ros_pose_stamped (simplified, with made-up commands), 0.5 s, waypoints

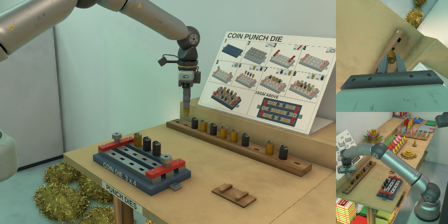R 691 -122 99, 1 0 -100, 80 60 1, 22. Base. Camera -116 -861 405, 67 69 -29, 72 -69 1
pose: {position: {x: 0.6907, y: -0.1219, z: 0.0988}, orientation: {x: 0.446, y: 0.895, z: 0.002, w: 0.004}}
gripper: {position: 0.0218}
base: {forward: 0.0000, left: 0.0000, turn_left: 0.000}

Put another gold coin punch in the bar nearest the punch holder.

pose: {position: {x: 0.5378, y: -0.2247, z: 0.1171}, orientation: {x: 0.446, y: 0.895, z: 0.002, w: -0.001}}
gripper: {position: 0.0000}
base: {forward: 0.0000, left: 0.0001, turn_left: 0.000}
